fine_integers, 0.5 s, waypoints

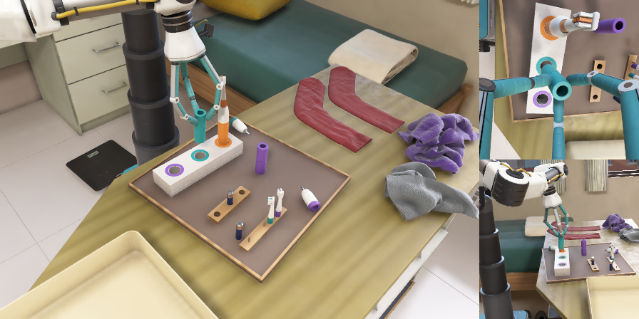R 387 -105 166, 20 6 -98, 92 -35 16, 21, tips 0 -17 198, 14 9 198, -15 8 199. Camera 961 -552 690, -52 53 -67, 69 73 4
38726,-10523,16554,25098,17571,3028,2100,0,-1717,19831,1435,888,19800,-1477,769,19862

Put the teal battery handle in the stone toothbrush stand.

38345,-10834,13027,25179,17506,2837,678,0,-329,19394,-386,-30,19055,380,-370,19065
